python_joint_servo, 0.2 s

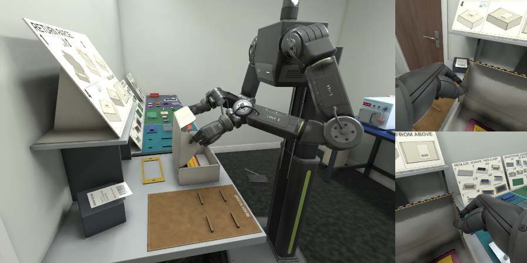R joints 4 12 -44 116 -24 -64 100, 465 8 1032, 43 59 -68, 83 -56 4, 0, tips 16 33 104, 12 54 108, 5 38 53, -8 35 47, -18 34 43. L joints -18 36 -19 132 -20 -60 114, 428 219 1031, 60 -41 -69, -60 -80 -5, 0, tips 15 -38 104, 12 -57 107, 5 -38 53, -8 -35 47, -18 -35 43. Torso joints 909. Base. Camera 462 912 1326, -6 -93 -35, -100 6 2
right.servo_j([0.074, 0.217, -0.766, 2.022, -0.424, -1.109, 1.747])
right.gripper.move(0.000)
right.move_thumb(0.016, 0.033, 0.104)
right.move_index(0.012, 0.054, 0.108)
right.move_middle(0.005, 0.038, 0.053)
right.move_ring(-0.008, 0.035, 0.047)
right.move_little(-0.018, 0.034, 0.043)
left.servo_j([-0.314, 0.631, -0.331, 2.298, -0.345, -1.051, 1.991])
left.gripper.move(0.000)
left.move_thumb(0.015, -0.038, 0.104)
left.move_index(0.012, -0.057, 0.107)
left.move_middle(0.005, -0.038, 0.053)
left.move_ring(-0.008, -0.035, 0.047)
left.move_little(-0.018, -0.035, 0.043)
torso.move(0.909)
base.move(0.000, 0.000, 0.000)

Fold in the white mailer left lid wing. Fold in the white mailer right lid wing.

right.servo_j([0.103, 0.260, -0.781, 2.024, -0.353, -1.083, 1.739])
right.move_thumb(0.015, 0.032, 0.104)
right.move_index(0.014, 0.049, 0.107)
right.move_middle(0.005, 0.038, 0.052)
right.move_ring(-0.008, 0.034, 0.048)
right.move_little(-0.018, 0.034, 0.044)
left.servo_j([-0.322, 0.678, -0.320, 2.294, -0.291, -0.996, 1.988])
left.move_thumb(0.014, -0.037, 0.104)
left.move_index(0.013, -0.052, 0.106)
left.move_ring(-0.008, -0.034, 0.048)
left.move_little(-0.018, -0.034, 0.043)
